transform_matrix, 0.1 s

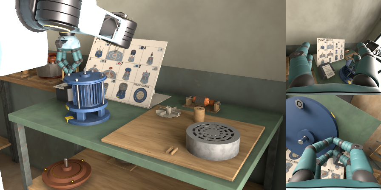R 396 85 186, -1 0 -100, -37 93 0, 0, tips 19 -6 129, 19 7 129, -19 5 130, -19 -5 130. L 411 366 404, 80 -60 -7, -55 -77 31, 112, tips 19 66 131, 19 -66 131, -19 -66 131, -19 66 131. Base. Camera -441 -784 472, 80 51 -32, 54 -84 -1
right matrix: -0.928 -0.373 -0.008 0.396 -0.373 0.928 -0.004 0.085 0.009 -0.001 -1.000 0.186; gripper: 0.000; thumb: 0.019 -0.006 0.129; index: 0.019 0.007 0.129; middle: -0.019 0.005 0.130; ring: -0.019 -0.005 0.130
left matrix: 0.243 -0.554 0.797 0.411 0.211 -0.771 -0.600 0.366 0.947 0.314 -0.071 0.404; gripper: 0.112; thumb: 0.019 0.066 0.131; index: 0.019 -0.066 0.131; middle: -0.019 -0.066 0.131; ring: -0.019 0.066 0.131
base: 0.000 0.000 0.000

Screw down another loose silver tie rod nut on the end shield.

right matrix: -0.960 -0.278 -0.001 0.396 -0.278 0.960 0.000 0.085 0.001 0.000 -1.000 0.179; thumb: 0.018 0.015 0.116; index: 0.019 -0.024 0.107; middle: -0.019 -0.027 0.106; ring: -0.019 0.027 0.106
left matrix: 0.244 -0.553 0.796 0.412 0.210 -0.772 -0.600 0.367 0.947 0.313 -0.072 0.404
